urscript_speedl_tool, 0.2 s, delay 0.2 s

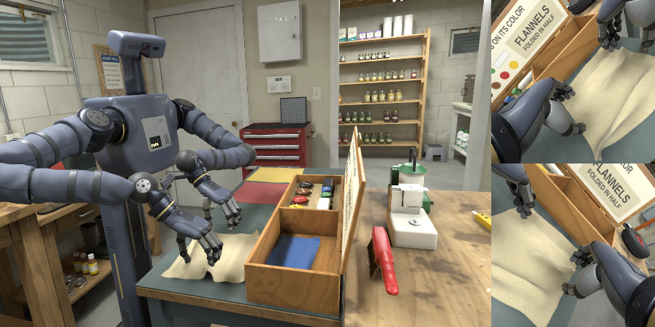R -138 401 675, 5 100 -1, 100 -5 -7, 50, tips 15 14 124, 21 79 125, 4 79 125, -13 80 122, -28 82 109. L -103 402 851, 7 100 -4, -85 8 53, 65, tips 15 -7 125, 21 -87 126, 4 -87 126, -13 -88 122, -28 -90 109. Base. Camera 432, -2 25 97, 100 7 0

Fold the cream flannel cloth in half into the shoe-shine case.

speedl(in_tool([0.005, 0.014, 0.032, 0.02, -0.02, 0.00]), a=5) # right
rq_move(125) # right
set_thumb([0.000, 0.000, 0.000]) # right
set_index([0.000, 0.000, 0.000]) # right
set_middle([0.000, 0.000, 0.000]) # right
set_ring([0.000, 0.000, 0.000]) # right
set_little([0.000, 0.000, 0.000]) # right
speedl(in_tool([-0.003, 0.010, 0.038, -0.07, 0.03, -0.02]), a=5) # left
rq_move(72) # left
set_thumb([0.000, 0.000, 0.000]) # left
set_index([0.000, 0.000, 0.000]) # left
set_middle([0.000, 0.000, 0.000]) # left
set_ring([0.000, 0.000, 0.000]) # left
set_little([0.000, 0.000, 0.000]) # left
set_base([0.000, 0.000, 0.00])
